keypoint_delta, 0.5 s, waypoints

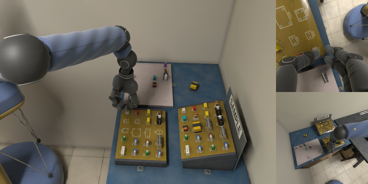R -60 875 875, -8 100 3, -90 -8 43, 11, tips 0 -17 176, 15 17 178, -15 17 178. Base. Camera 928, 0 67 74, 100 0 0

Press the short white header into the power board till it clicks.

R513523493503500497495499501t500495503i500499500m500500500 B500500500
